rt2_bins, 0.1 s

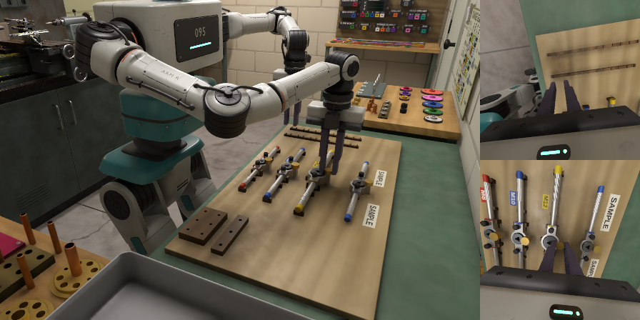R 505 24 64, 0 0 -100, 100 1 0, 20. L 315 277 77, 0 0 -100, 100 2 0, 21. Base. Camera 656 -789 483, -40 80 -45, 89 45 0

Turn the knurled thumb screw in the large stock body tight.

0 128 128 128 128 128 119 184 128 128 128 128 128 128 213 128 128 128
